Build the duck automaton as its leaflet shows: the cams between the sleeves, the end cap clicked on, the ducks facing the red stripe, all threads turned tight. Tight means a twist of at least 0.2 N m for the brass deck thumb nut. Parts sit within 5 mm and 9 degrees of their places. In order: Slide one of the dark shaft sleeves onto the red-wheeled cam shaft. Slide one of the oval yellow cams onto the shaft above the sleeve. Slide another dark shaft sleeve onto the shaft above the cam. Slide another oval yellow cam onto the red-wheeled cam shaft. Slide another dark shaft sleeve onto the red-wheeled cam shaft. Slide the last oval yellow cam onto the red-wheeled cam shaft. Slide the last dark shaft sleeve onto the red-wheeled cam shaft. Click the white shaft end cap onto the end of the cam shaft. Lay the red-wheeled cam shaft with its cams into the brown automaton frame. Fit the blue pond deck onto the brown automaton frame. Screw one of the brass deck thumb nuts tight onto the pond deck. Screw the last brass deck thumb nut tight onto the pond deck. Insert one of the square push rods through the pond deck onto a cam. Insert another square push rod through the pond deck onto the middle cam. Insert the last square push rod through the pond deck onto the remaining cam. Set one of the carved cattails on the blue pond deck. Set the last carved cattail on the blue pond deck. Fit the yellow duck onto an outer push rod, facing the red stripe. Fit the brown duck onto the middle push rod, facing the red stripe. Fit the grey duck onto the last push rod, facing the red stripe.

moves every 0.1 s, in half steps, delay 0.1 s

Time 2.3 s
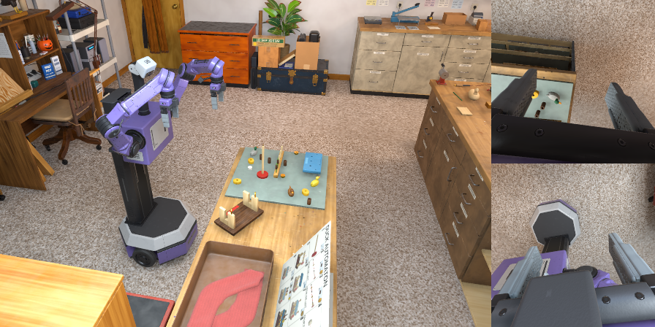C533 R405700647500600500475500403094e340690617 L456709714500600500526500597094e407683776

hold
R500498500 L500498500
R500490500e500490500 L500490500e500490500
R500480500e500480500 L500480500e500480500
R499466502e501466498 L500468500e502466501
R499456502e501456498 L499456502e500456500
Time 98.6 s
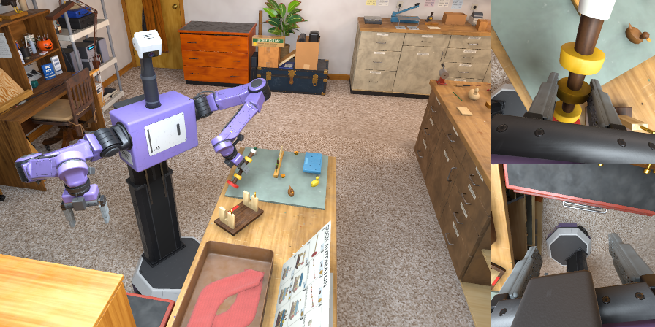C533 R372697468500600500401500483094e310675513 L492740601537587532565500424041e511662652

L477508421467490535500
L479508417467490535500
L483508415467490535500
L487510410466492532500
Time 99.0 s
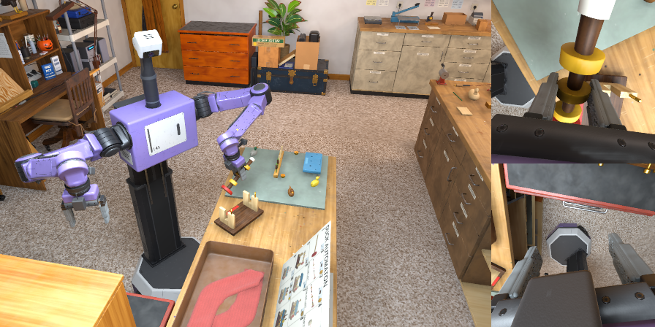C533 R372697468500600500401500483094e310675513 L488741588516597516569500428041e513669653

L490512406466492532500
L495512399466492532500e506544489
L501514398467492531500e505548486
L504516404470492527500
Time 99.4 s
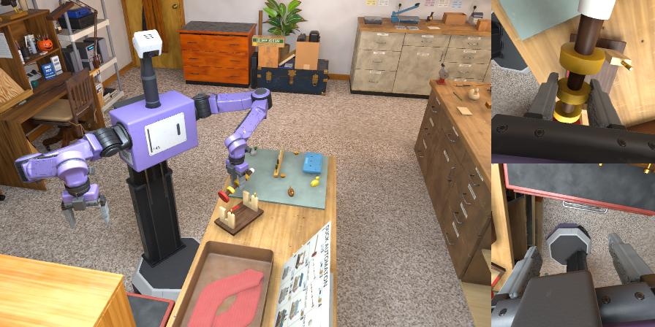C533 R372697468500600500401500483094e310675513 L487743571498600498572501431041e514675651

L505520416475494521500
L504528438481496516500
L503536460
L501542481494498505500
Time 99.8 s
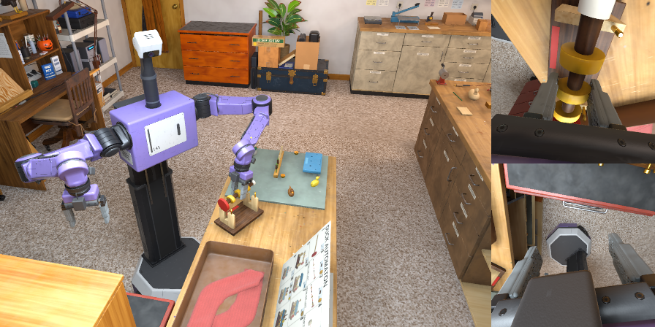C533 R372697468500600500401500483094e310675513 L487747560487598486574500433041e514681648

L500540493
L500526500
hold
hold
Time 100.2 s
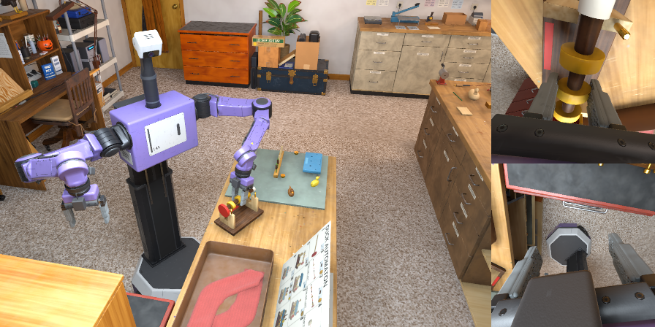C533 R373697468500600500401500483094e310675513 L487752559486598485575500433041e514683647

L500500500
hold
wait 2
L500506500496500502500
L497514500495500504500
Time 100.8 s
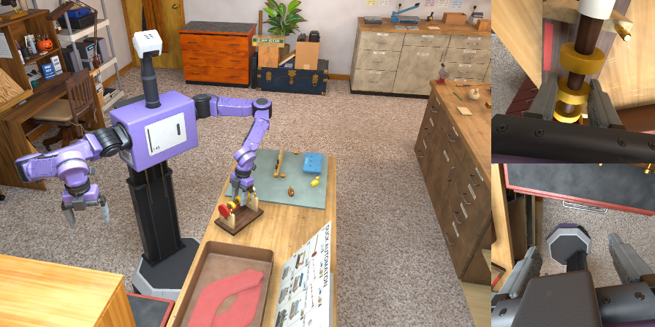C533 R372697468500600500401500483094e310675513 L487752559486598485575500433041e514683647

L499520502e500522507
L500520500e501516506
L500522500e500514500
L500520500e500508500
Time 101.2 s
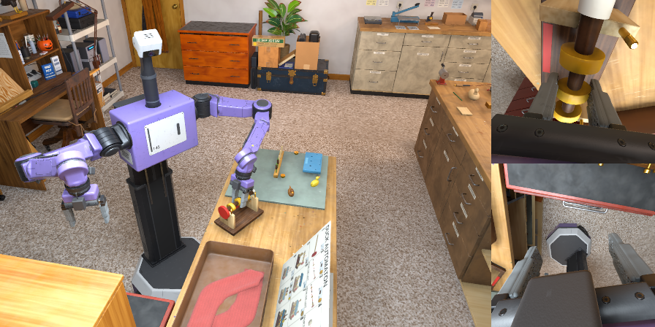C533 R372697468500600500401500483094e310675513 L487756559485597483575500433041e514686648

L498514499e500506500
L500506500e500502500
Le500502500
hold
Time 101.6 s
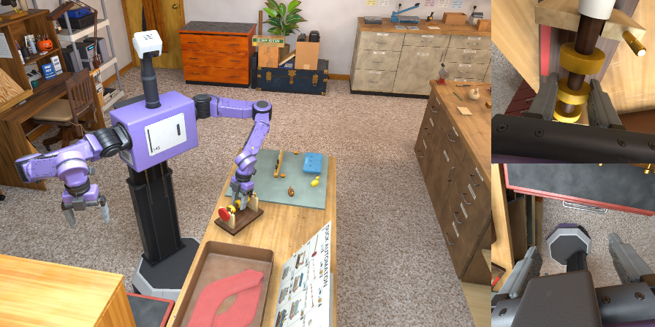C533 R372697468500600500401500483094e310675513 L487758558485597483575500433041e514687648

hold
hold
L500514500
L500530500
L499542502
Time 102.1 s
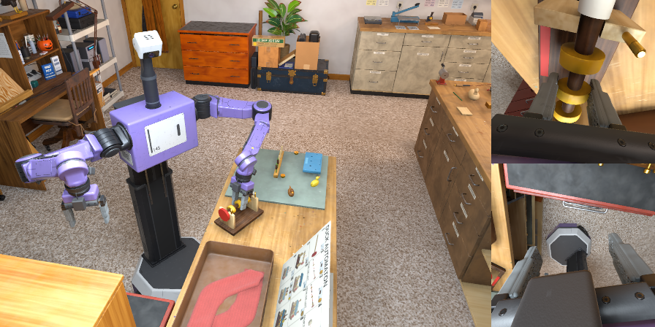C533 R372697468500600500401500483094e310675513 L487760559485597483575500433041e514688648

L500540500
L500532500
L500524500
hold
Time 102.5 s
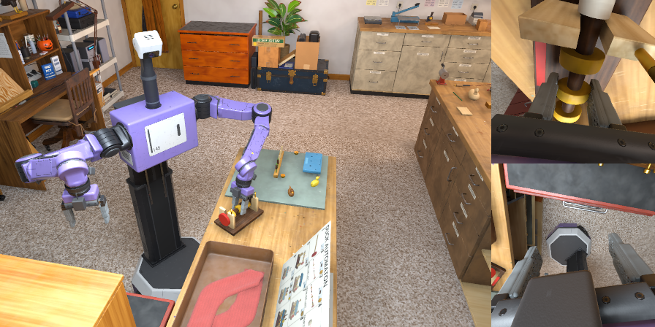C533 R372697468500600500401500483094e310675513 L487766558485597483575500434041e514690647

hold
hold
L500500500500500500513
hold
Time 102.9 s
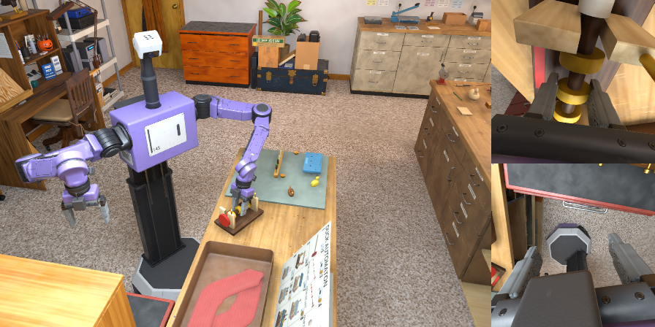C533 R372697468500600500401500483094e310675513 L487766558485597483575500433042e514690647

hold
hold
L502496501
L504478505
L507456510500500500540e503488520
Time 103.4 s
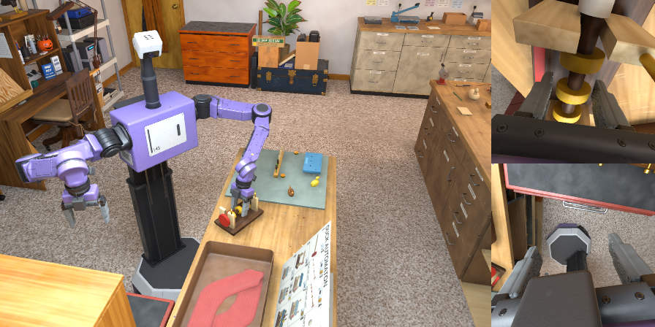C533 R372697468500600500401500483094e310675513 L487766558485597483575500433054e514690647

L519430521500498500500
L533418537500496500500
L556426559501494498500
L573446579504492498500
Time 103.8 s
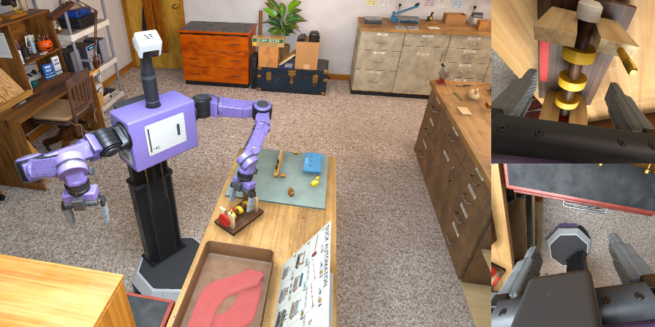C533 R372697467500600500401500483094e310675513 L491755562485597482576499434094e515685655

L585470593504490498500e495488598
L591484599505488496500e489498599
L592494601505488496500e484504595
L594498602507486498500
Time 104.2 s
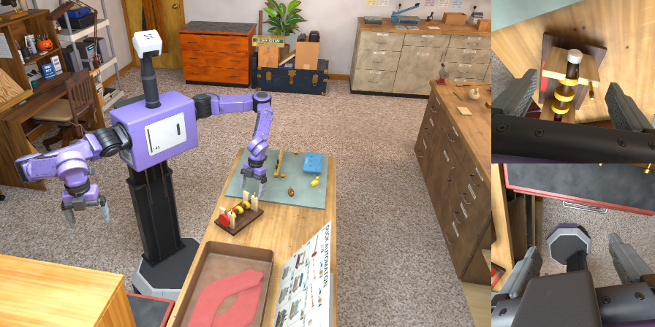C533 R372697468500600500401500483094e310675513 L505749578488598483579499439094e513683672

L594500602507486498500
L592500601508484496500
L592502601508484496500
L593502599508482496500
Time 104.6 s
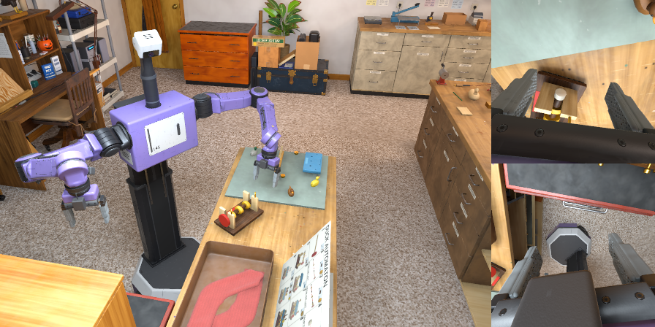C533 R372697468500600500401500483094e310675513 L521749594491599486584500446094e509683685

L595502600508482496500
L593500599508482496500
L592500601508482496500
L592500601508482496500
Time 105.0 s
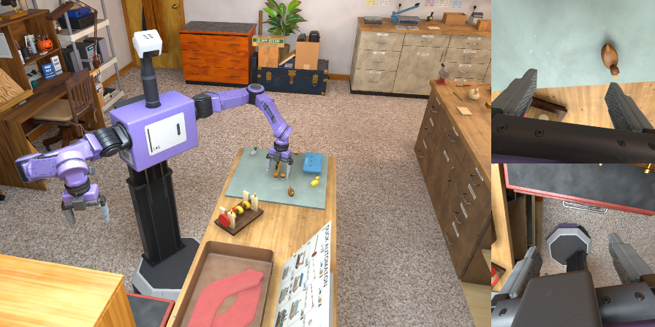C533 R372697468500600500401500483094e310675513 L537749611494599489589500455094e505683694

L592504601508482496500
L592506601508484496500
L592512601508484496500
L591516599508484496500
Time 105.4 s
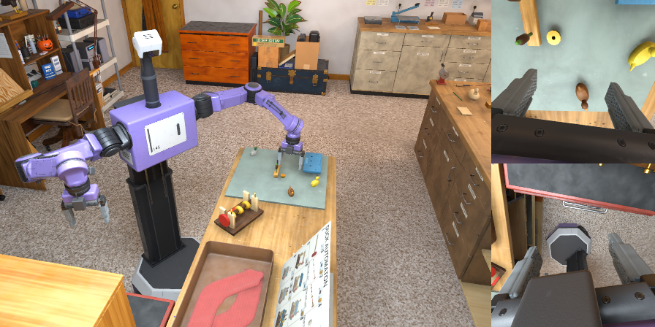C533 R372697468500600500401500483094e310675513 L553750628497600493593500464094e502684697

L591522599507484498500
L589526598507486498500
L590528597507486498500
Re498500499 L588530593507488498500e516510475
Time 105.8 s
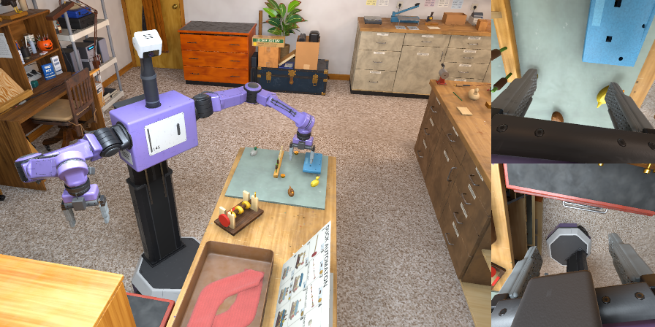C533 R372697468500600500401500483094e310675513 L568753645498600497596501473094e503684696

L580528587505490496500
L570530574504492498500
L551532553
L532536531
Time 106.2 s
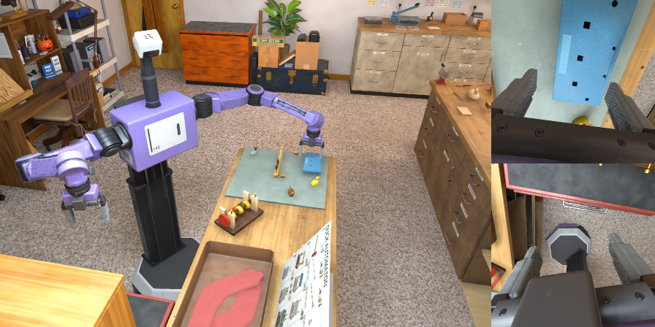C533 R373697468500600500401500483094e310675513 L581758659499600499598501479094e506686690

L515528514
L505516504501500498500
hold
hold
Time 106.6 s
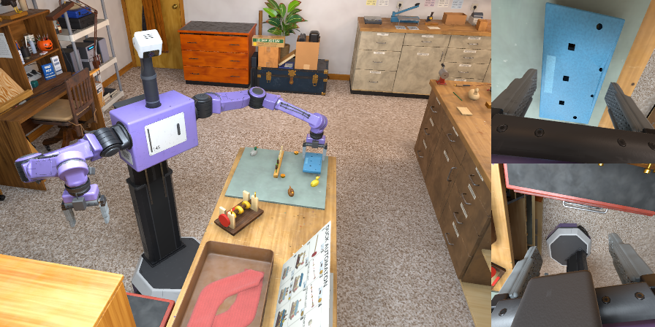C533 R373697468500600500401500483094e310675513 L584763662499600500598501479094e507687688

hold
hold
L502508501501500506500
L503516500502500511500
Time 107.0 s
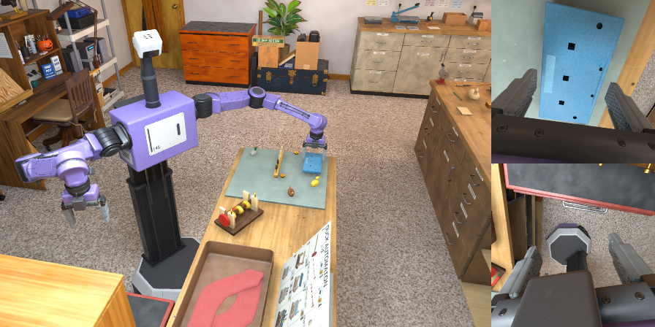C533 R372697468500600500401500483094e310675513 L584763662499600500598501479094e508687688

L501520498503500512500
L501520496
L498516499502500504500
L497512500
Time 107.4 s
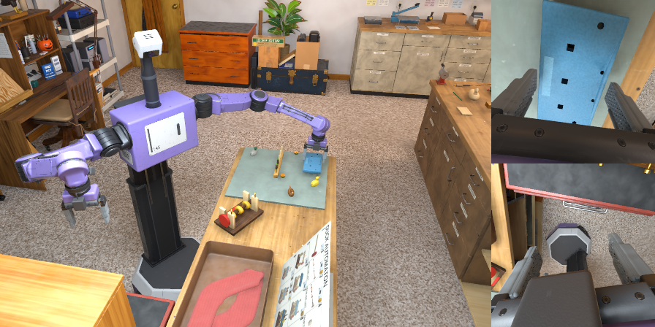C533 R373697467500600500401500483094e310675513 L584766662494600501598507479094e510689682

L496510502500500500500
L496510502500500497500
L497512500499500494500
L499512502499500492500
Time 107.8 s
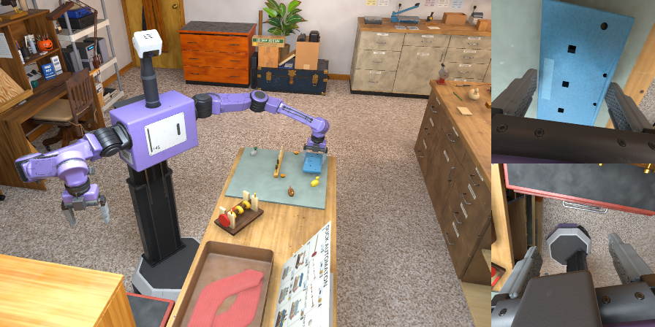C533 R372697468500600500401500483094e310675513 L584768662495600501598506479094e509689683

L501514498497500490500
L500514500497500490500
hold
hold
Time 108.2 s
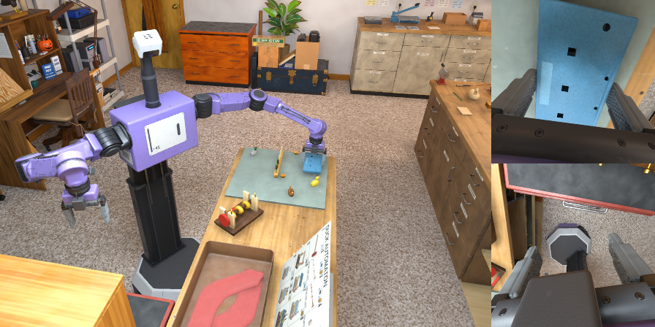C533 R372697468500600500401500483094e310675513 L584770662500600500598500479094e508689686

hold
L500500500500500500460
L500500500500500500460
L500500500500500500490
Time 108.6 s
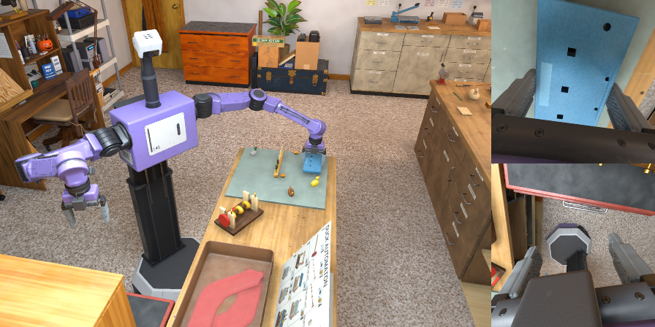C533 R372697468500600500401500483094e310675513 L584771662500600500598500479092e508689686

L500500500500500500490
L500500500500500500490
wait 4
L498482499
L493464492
L476448472500502500500
L455446449500504500500
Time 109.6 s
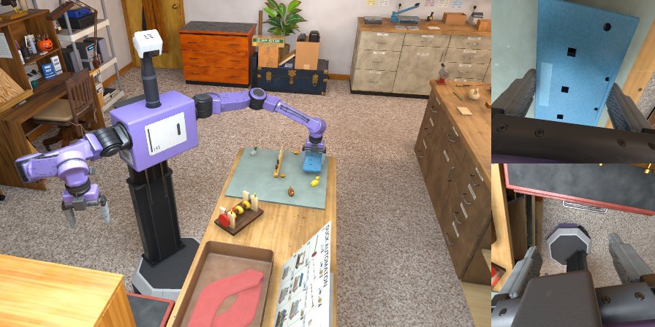C533 R373697468500600500401500483094e310675513 L583766661500600500598500479092e507687689

L435446430500508500500
L425446417500510500500
L418444409500512500500
L416446408499512502500
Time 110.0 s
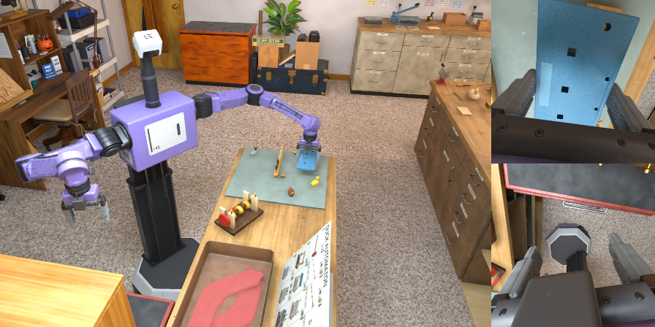C533 R372697468500600500401500483094e310675513 L571757648501600500597499474092e504684695

L415448407500514503500
L413454406500516503500
L413460403499516502500
L412466400499516502500
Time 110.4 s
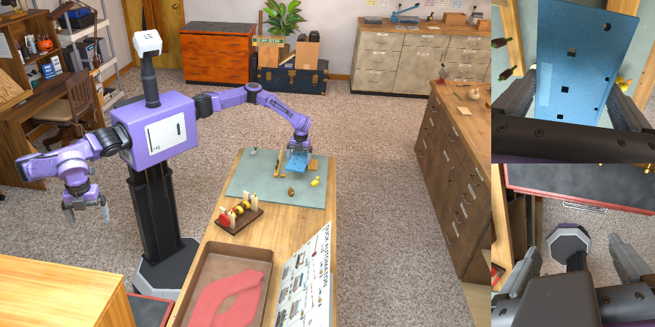C533 R372697468500600500401500483094e310675513 L557749632500600500594500466092e503683696

L411474399499516502500e518496476
L411478399500518500500e522498467
L409484401500518500500e524500458
L409486401500518500500
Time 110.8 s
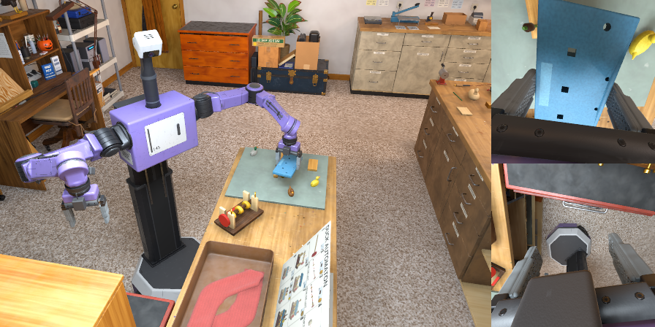C533 R372697468500600500401500483094e310675513 L540745613501600500590499456092e506683691

L409488401499518502500
L409488401499518502500
L409488401499516502500
L409488401500516500500e525488419
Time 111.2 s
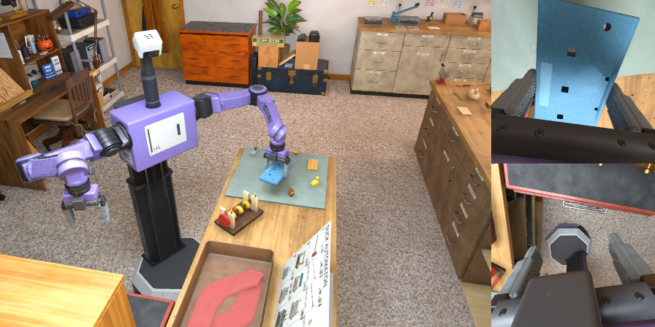C533 R373697468500600500401500483094e310675513 L527743598500600500585500448092e511681681

L409488401500516500500e523492412
L409488401500516500500e519494407
L411488399499514502500
L409488401499514502500
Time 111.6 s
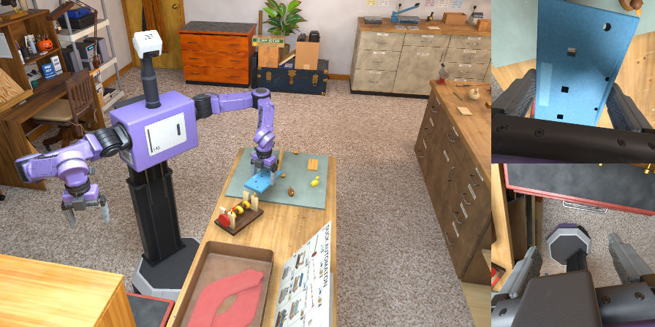C533 R373697468500600500401500483094e310675513 L511741582500600501580500440092e514679665

L413488403499512502500
L416488408500512500500e495486399
L428492422500508500500e491492411
L442494434500506500500e491498428
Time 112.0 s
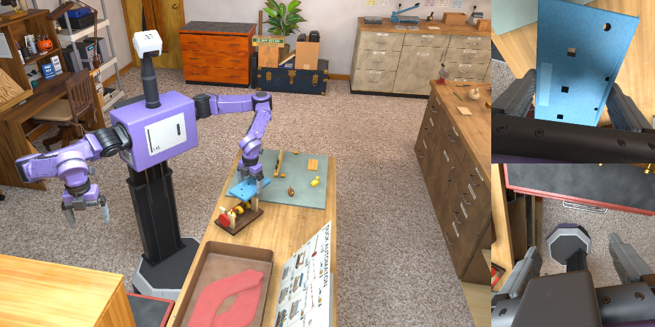C533 R372697468500600500401500483094e310675513 L497740566500600501576501435092e514677647

L455496449497504500500
L464502461497504500500
L478514476
L487522488500502500500
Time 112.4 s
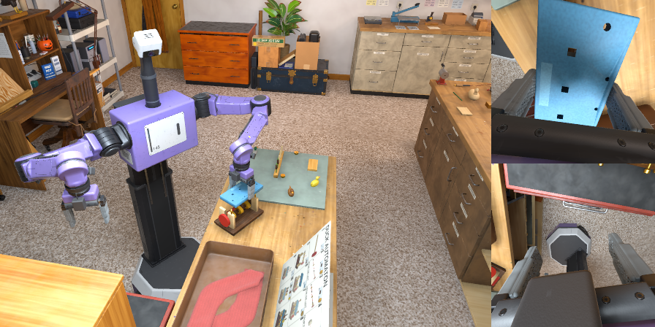C533 R372697468500600500401500483094e310675513 L490740558500600500574500433092e512677639

L496520495
hold
hold
hold
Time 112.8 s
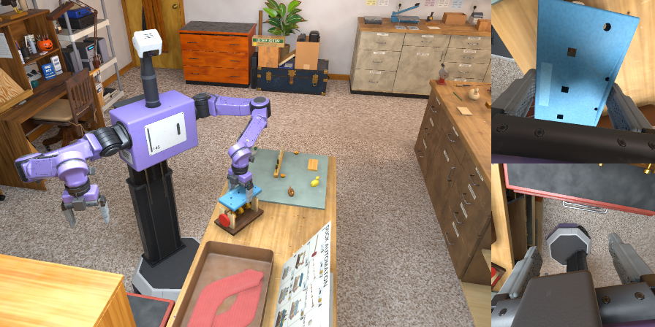C533 R372697468500600500401500483094e310675513 L490743558500600500574500433092e512678638

hold
L499506502
L499514502
L500518503
L502516501
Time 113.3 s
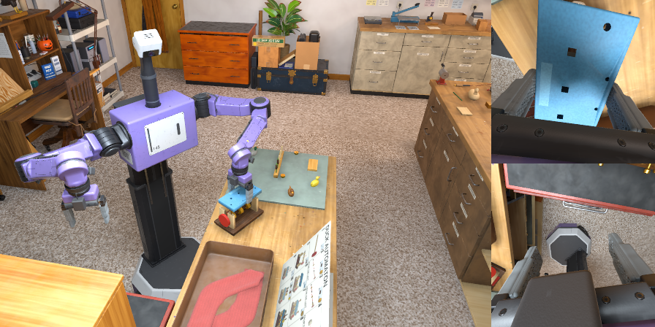C533 R372697468500600500401500483094e310675513 L489745558500600500574500433092e512678638

L502510501
L500506500
hold
hold
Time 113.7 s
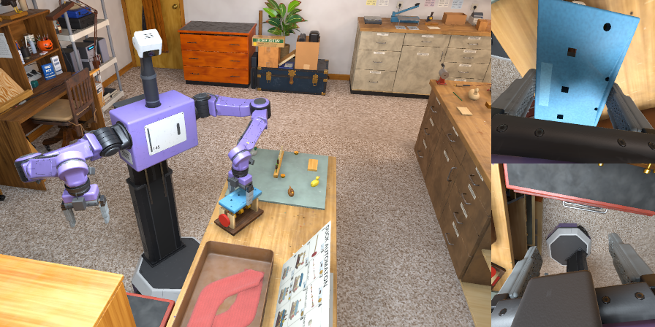C533 R372697468500600500401500483094e310675513 L490746558500600500574500433092e512679638

L500498500
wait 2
L500504500496500495500
L500510500493500492500e503510510
L499512502493500492500
L499510502
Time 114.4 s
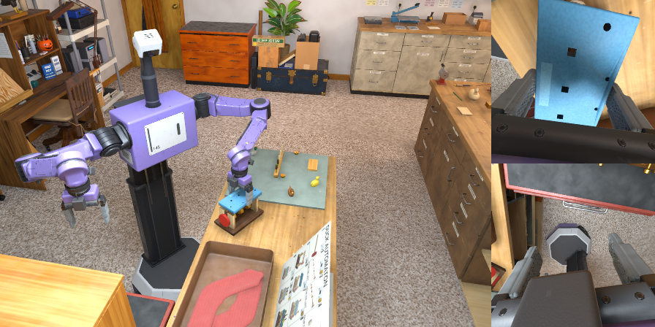C533 R372697468500600500401500483094e310675513 L490747558503600498574497433092e512680639

L500504500502500501500
L502502501505500506500
L502500501510500510500
L500498500510500513500
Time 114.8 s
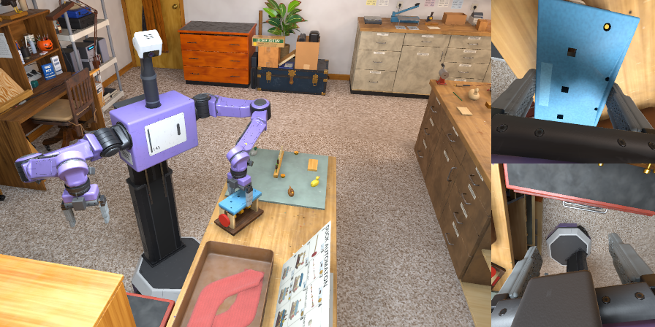C533 R372697468500600500401500483094e310675513 L490748558502600499574498433092e512680638

L500500500
hold
L499504502498500499500
L499504502495500494500
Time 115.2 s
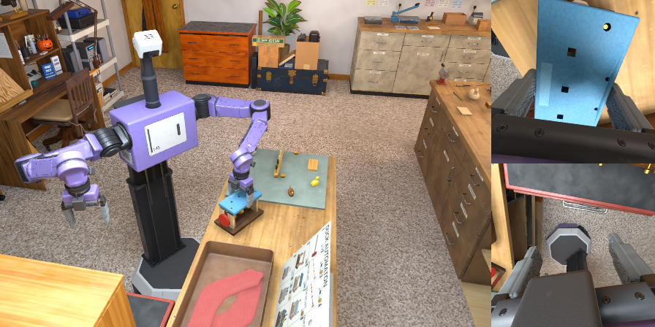C533 R372697468500600500401500483094e310675513 L490748558497600503574504433092e512681637

L499504502495500494500
hold
hold
hold
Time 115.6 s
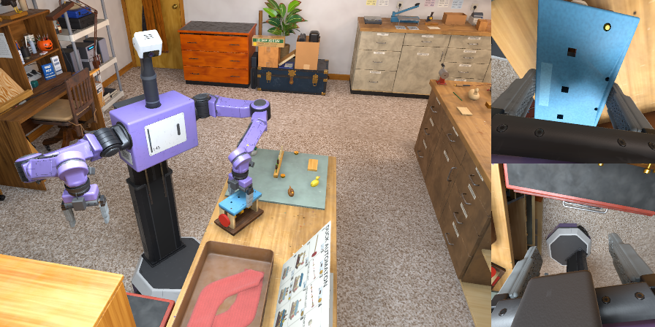C533 R372697468500600500401500483094e310675513 L490749558500600500574500433092e512681638

L500504500
L500512500
L500518500
L500518500
hold
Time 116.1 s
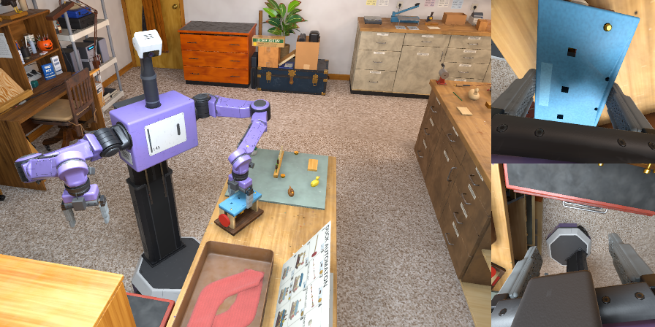C533 R372697468500600500401500483094e310675513 L490751558500600500574501433092e512682637

L500504500
hold
hold
L500502500500500500510
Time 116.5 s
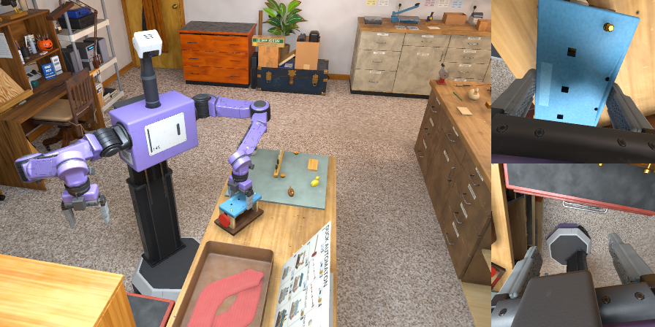C533 R372697468500600500401500483094e310675513 L490752558500600500574500433092e512682637

hold
L500490500e500502500
L502466501e500490503
L510454520500496500500e505482524
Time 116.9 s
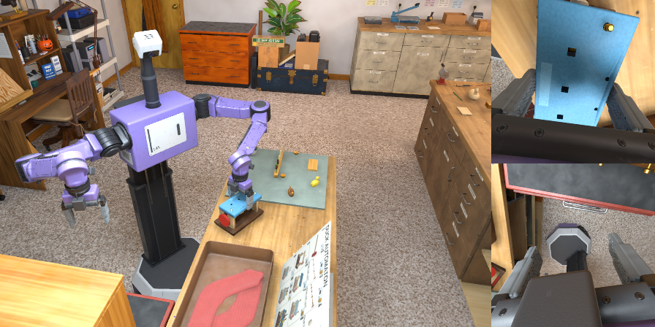C533 R372697468500600500401500483094e310675513 L490751558500600500574500433094e512682637

L529456551500490500500e511478556
L545472583500484500460e515484591
L559484606500478500460e514496615
L563496616500474500460
